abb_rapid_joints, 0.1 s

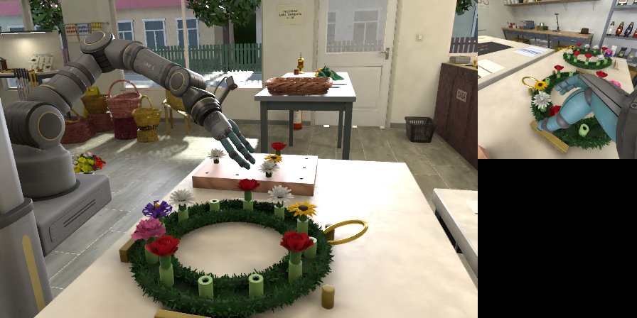R joints 14 54 -87 115 36 20 82, 24 -500 101, 7 -68 -73, -99 -10 0, 68, tips 13 -1 104, 18 79 105, 3 80 105. Torso joints 522. Base. Camera -664 -597 317, 94 16 -31, 16 -99 -3
MoveAbsJ [13.9,54.0,-86.7,115.3,36.2,20.3,82.5], vmax, fine, tool0;
g_MoveTo 68.2;
Set_thumb [13.2,-1.0,104.1];
Set_index [17.8,79.2,105.0];
Set_middle [3.5,80.3,105.0];
Set_torso [521.6];
Set_base [0.0,0.0,0.0];

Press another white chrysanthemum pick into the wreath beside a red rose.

MoveAbsJ [8.8,55.1,-88.0,111.5,35.5,24.2,83.7], vmax, fine, tool0;
g_MoveTo 70.2;
Set_thumb [13.3,-2.4,103.9];
Set_index [17.4,79.8,104.7];
Set_middle [3.7,80.1,105.3];
Set_base [-0.1,-0.1,0.0];
